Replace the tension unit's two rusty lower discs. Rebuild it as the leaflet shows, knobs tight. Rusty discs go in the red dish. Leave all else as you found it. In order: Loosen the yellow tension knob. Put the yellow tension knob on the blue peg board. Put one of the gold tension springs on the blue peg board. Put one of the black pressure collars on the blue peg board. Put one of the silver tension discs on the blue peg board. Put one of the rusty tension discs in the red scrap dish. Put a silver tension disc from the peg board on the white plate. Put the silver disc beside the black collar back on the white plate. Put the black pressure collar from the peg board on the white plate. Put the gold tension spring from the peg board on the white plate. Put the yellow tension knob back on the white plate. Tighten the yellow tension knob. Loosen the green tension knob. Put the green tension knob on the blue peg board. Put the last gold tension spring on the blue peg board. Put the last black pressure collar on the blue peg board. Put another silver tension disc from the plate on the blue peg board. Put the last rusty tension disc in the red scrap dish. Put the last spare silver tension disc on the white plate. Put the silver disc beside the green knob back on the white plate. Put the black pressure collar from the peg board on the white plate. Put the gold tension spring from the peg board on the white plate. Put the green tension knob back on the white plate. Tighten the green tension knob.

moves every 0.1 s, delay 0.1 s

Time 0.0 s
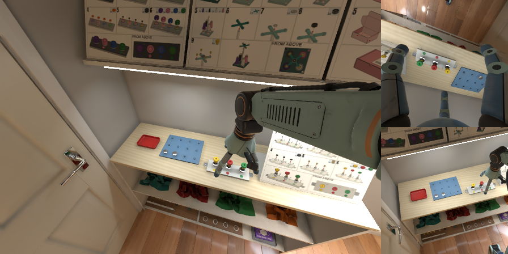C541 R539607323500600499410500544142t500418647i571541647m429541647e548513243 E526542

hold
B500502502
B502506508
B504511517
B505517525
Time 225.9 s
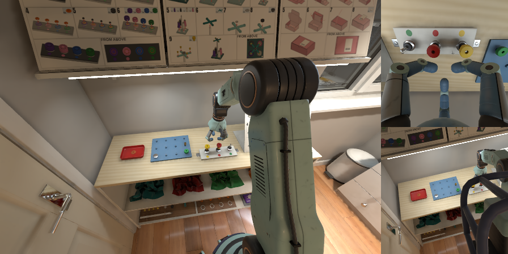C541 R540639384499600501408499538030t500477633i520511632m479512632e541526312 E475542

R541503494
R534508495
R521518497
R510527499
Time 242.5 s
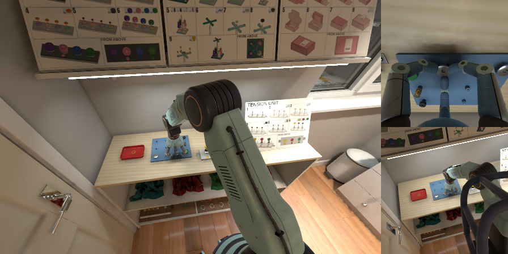C541 R479660375500600500408500538022t500479633i515509633m485509633e511540318 E475542

Rt500495500i504502500m496502500
Rt500493500i509505500m492505500
Rt500497500i507504500m493504500
hold
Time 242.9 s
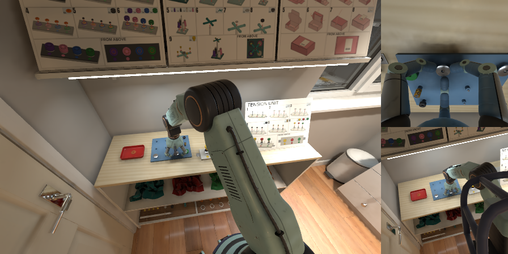C541 R479660375500600500408500538030t500474633i519511633m481511633e511540318 E475542

hold
hold
Rm500499500
R500497500
R500491500
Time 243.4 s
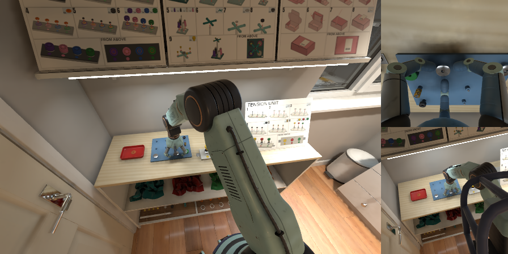C541 R479660375500600500408500538038t500473633i523513633m477514633e511540318 E475542

R501483500
R503474500
R508468501
R516468501
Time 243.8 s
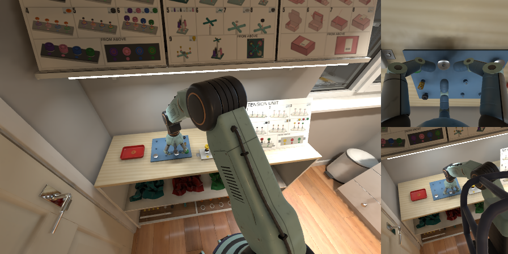C541 R480651375500600500408500538037t500473633i523513633m477513633e514534313 E475542

R526471502
R536479503
R545487504
R551494505
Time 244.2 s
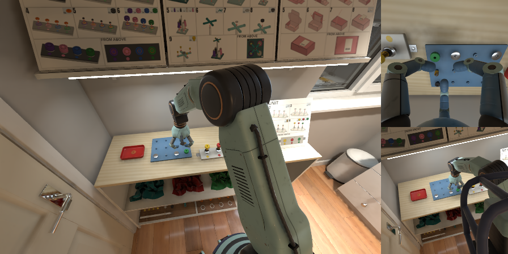C541 R492640376500600500408500538037t500473633i523513633m477513633e522527309 E475542

R554498505
R554500505
R554501505
R554501504
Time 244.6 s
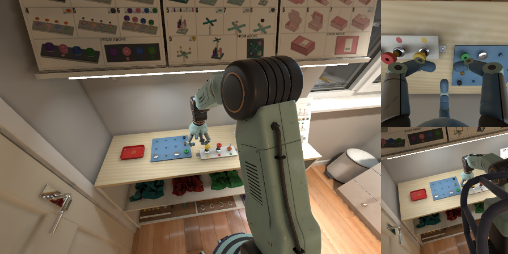C541 R516639377499600500408499538037t500473633i523513633m477513633e532525309 E475542

R554500505
R553500505500501499500
R552500504
R549500504
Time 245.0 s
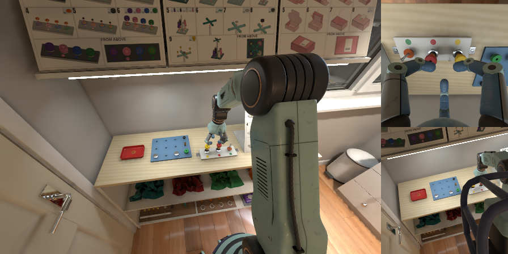C541 R536639379499600500408499539037t500473633i523513633m477513633e538524309 E475542

R543503504
R535510503
R524518502
R511526501
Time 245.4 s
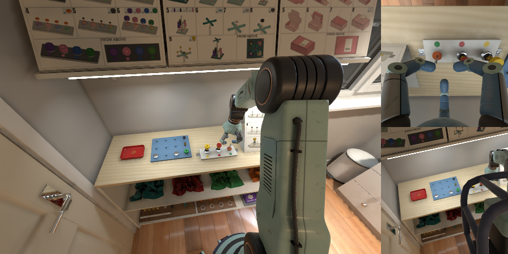C541 R555641380499600500408499539037t500473633i523513633m477513633e546526312 E475542

R503531500
R500530500
R500525500
R500516500
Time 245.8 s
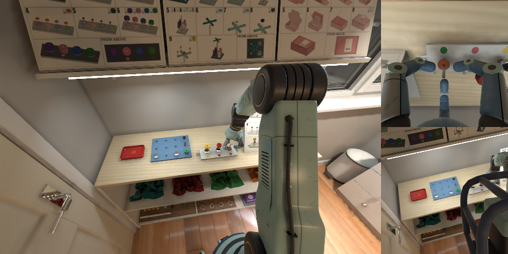C541 R558653380500600500408500539037t500473633i523513633m477513633e548531318 E475542

R499508500
R499504500
hold
hold
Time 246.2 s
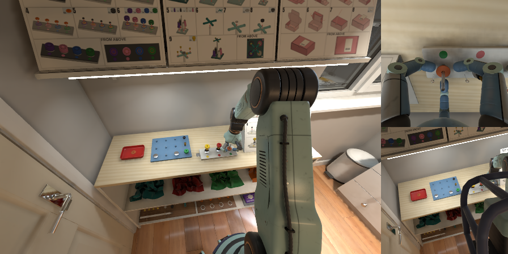C541 R558658380500600500408500539037t500473633i523513633m477513633e548533320 E475542

hold
R501499500
hold
R501499500
hold
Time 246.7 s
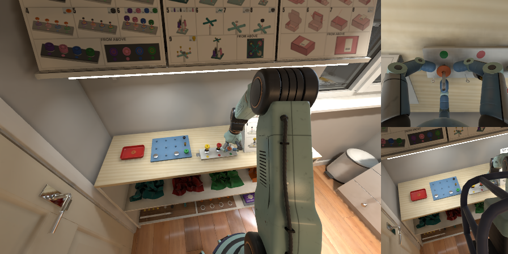C541 R558658380500600500408500539037t500473633i523513633m477513633e548533320 E475542

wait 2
Rt500505500i495497500m505498500
hold
Rt500505500i495497500m505497500
Rt500503500i495497500m505497500
